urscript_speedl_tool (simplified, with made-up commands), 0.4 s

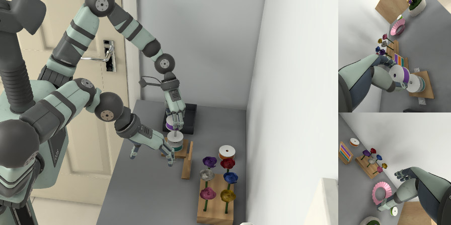R -39 806 770, 0 100 0, 100 0 -4, 81, tips 13 -10 103, 18 89 104, 3 90 105, -11 90 102. L 22 966 1092, 0 100 1, -43 -1 90, 47, tips 13 -10 105, 21 -67 105, 6 -70 105, -8 -34 50. Base. Camera 1112, 1 65 76, 100 -1 0

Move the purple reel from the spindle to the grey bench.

right: speedl(in_tool([-0.001, 0.000, 0.000, 0.00, 0.00, 0.00]), a=5)
right: rq_move(0)
right: set_thumb([0.000, 0.000, 0.000])
right: set_index([0.000, 0.000, 0.000])
right: set_middle([0.000, 0.000, 0.000])
right: set_ring([0.000, 0.000, 0.000])
left: speedl(in_tool([0.162, -0.097, 0.019, 0.00, 0.00, 0.00]), a=5)
left: rq_move(152)
left: set_thumb([0.000, 0.021, 0.003])
left: set_index([-0.001, -0.011, 0.001])
left: set_middle([0.000, -0.013, 0.004])
left: set_ring([0.000, -0.001, -0.003])
set_base([0.000, 0.000, 0.000])
